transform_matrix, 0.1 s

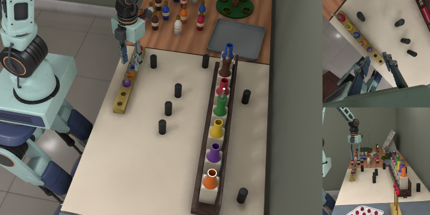R 298 194 955, 0 -1 -100, 91 -41 0, 48. Base. Camera 606 -750 1903, -13 62 -77, 98 20 0
matrix: 0.408 0.913 -0.003 0.298 0.913 -0.408 -0.010 0.194 -0.010 0.002 -1.000 0.955; gripper: 0.048
base: 0.000 0.000 0.000

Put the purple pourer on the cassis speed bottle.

matrix: 0.384 0.923 -0.003 0.274 0.923 -0.384 -0.002 0.210 -0.003 -0.002 -1.000 0.924
